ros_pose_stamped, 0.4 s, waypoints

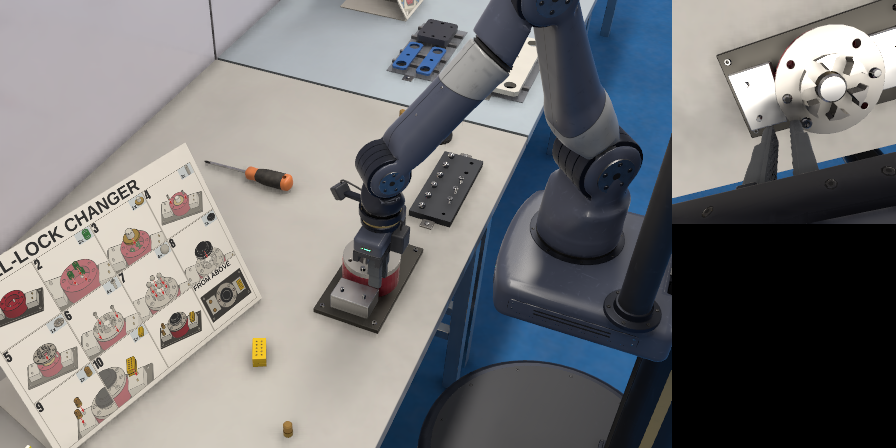R 339 250 77, 0 0 -100, -1 -100 0, 16. Base. Camera 4 1190 1069, 30 -69 -66, -91 -40 0
pose: {position: {x: 0.3394, y: 0.2504, z: 0.0771}, orientation: {x: 1.000, y: -0.006, z: -0.001, w: 0.001}}
gripper: {position: 0.0157}
base: {forward: 0.0000, left: 0.0000, turn_left: 0.000}

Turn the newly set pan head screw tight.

pose: {position: {x: 0.3533, y: 0.2463, z: 0.0770}, orientation: {x: 1.000, y: -0.006, z: -0.001, w: 0.001}}
base: {forward: 0.0000, left: 0.0001, turn_left: 0.000}
